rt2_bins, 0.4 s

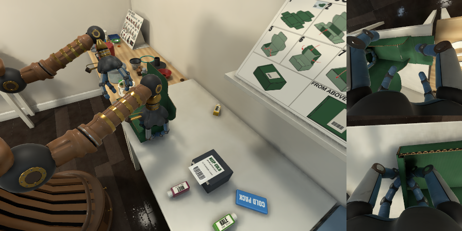R 657 -107 21, 0 0 -100, 71 70 0, 11, tips 0 -17 171, 15 2 170, 4 14 169, -13 -3 168. L 587 201 111, 13 -44 -89, -56 71 -43, 81, tips 0 52 179, 95 0 179, 0 -48 179, -85 0 178. Base. Camera 478 -599 651, 36 62 -70, 88 -47 3

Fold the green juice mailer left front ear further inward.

0 128 128 128 128 128 128 255 128 128 128 128 128 128 128 128 128 128 128 128 122 141 129 173 153 188 150 128 128 128 128 128 128 128 128 128 128 128 128 128 128 128
